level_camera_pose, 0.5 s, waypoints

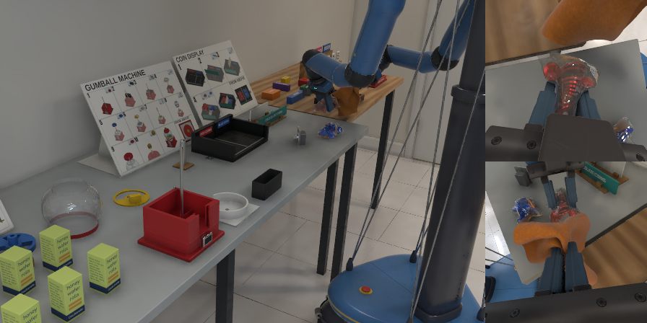R 473 605 2223, -68 57 -46, -56 0 83, 7. L 361 663 2149, 37 90 24, 61 -4 -79, 29. Base. Camera 1508, 1 39 92, 100 -4 0
R618651806432557454444500583007 L590666787537590524561496421029 B500500500

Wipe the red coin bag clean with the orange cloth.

R618651806432558454444500583005 L591676787534591523556500417029 B500499500
